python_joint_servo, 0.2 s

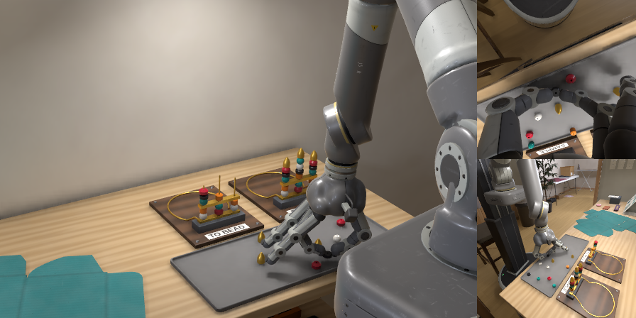R joints 26 48 -3 115 12 20 -105, 480 -207 23, 3 4 -100, 56 83 5, 10, tips 0 -19 158, 30 117 163, 0 15 160, -30 116 164. Torso joints 846. Camera -307 724 782, 68 -60 -42, -65 -76 3
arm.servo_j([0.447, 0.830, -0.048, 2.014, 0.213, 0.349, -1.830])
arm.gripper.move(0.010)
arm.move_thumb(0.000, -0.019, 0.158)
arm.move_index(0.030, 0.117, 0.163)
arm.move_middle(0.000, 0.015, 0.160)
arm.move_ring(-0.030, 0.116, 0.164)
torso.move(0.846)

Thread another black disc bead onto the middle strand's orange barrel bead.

arm.servo_j([0.377, 0.795, -0.085, 1.975, 0.197, 0.439, -1.810])
arm.gripper.move(0.000)
arm.move_thumb(0.000, -0.017, 0.157)
arm.move_index(0.030, 0.115, 0.164)
arm.move_middle(0.000, 0.012, 0.159)
arm.move_ring(-0.030, 0.120, 0.161)
